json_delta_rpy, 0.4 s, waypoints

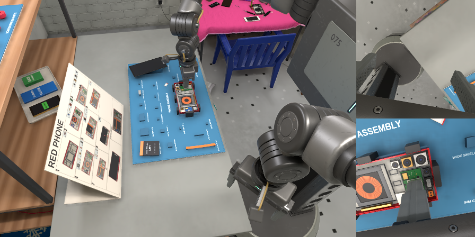R 409 -393 49, 0 0 -100, -8 -100 0, 0. L 402 189 245, 0 0 -100, 59 -81 0, 110. Base. Camera 623 349 836, -14 -58 -80, -97 23 0

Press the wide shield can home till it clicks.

{"right": {"position": {"x": -0.9, "y": 0.2, "z": -7.1}}, "left": {"position": {"x": 0.0, "y": 0.1, "z": 0.0}}}
